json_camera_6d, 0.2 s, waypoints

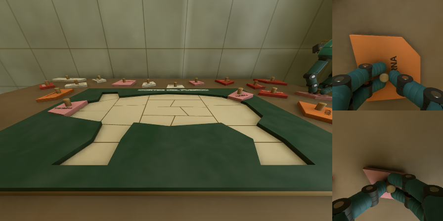R 496 -73 364, 0 89 47, 99 6 -12, 2, tips 0 -9 145, 12 9 147, -12 11 147. L -410 20 192, 0 89 46, -58 38 -72, 2, tips 0 9 145, 12 -10 147, -12 -10 147. Base. Head 0 28. Camera 132, 0 -88 -47
{"right": {"position": [0.496, -0.073, 0.364], "rotation": [0.132, -0.462, 0.877, 0.991, 0.060, -0.118], "gripper": 0.002, "thumb": [0.000, -0.009, 0.145], "index": [0.012, 0.009, 0.147], "middle": [-0.012, 0.011, 0.147]}, "left": {"position": [-0.410, 0.020, 0.192], "rotation": [0.818, 0.266, -0.510, -0.575, 0.381, -0.724], "gripper": 0.002, "thumb": [0.000, 0.009, 0.145], "index": [0.012, -0.010, 0.147], "middle": [-0.012, -0.010, 0.147]}, "base": [0.000, 0.000, 0.000], "head": [-0.001, 0.490]}

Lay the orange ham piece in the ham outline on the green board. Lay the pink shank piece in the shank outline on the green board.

{"right": {"position": [0.491, -0.100, 0.347], "rotation": [0.122, -0.465, 0.877, 0.993, 0.057, -0.108], "gripper": 0.001, "thumb": [0.000, -0.006, 0.144], "index": [0.012, 0.005, 0.146], "middle": [-0.012, 0.009, 0.146]}, "left": {"position": [-0.405, -0.008, 0.177], "rotation": [0.818, 0.266, -0.510, -0.575, 0.381, -0.724], "gripper": 0.000, "thumb": [0.000, 0.005, 0.143], "index": [0.012, -0.006, 0.146], "middle": [-0.012, -0.006, 0.146]}, "base": [0.000, 0.000, 0.000], "head": [0.003, 0.485]}
